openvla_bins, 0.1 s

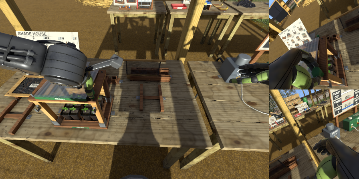R 376 -54 444, -55 -5 83, 73 -51 46, 79, tips 15 0 124, 21 94 125, 4 94 125, -12 93 122, -28 95 107. L -161 7 443, -4 66 75, 38 71 -60, 21, tips 16 -29 124, 24 -65 125, 7 -64 125, -9 -40 58, -21 -39 53. Base. Head 2 48. Camera 609, 0 -67 -74

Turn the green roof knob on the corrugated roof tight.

128 128 128 128 128 128 209 128 128 128 128 128 128 128 128 128 128 128 128 128 128 128 128 128 128 127 153 157 15 128 128 128 128 128 128 128 128 128 128 128 128 128 128 128 128 128 128 128 128
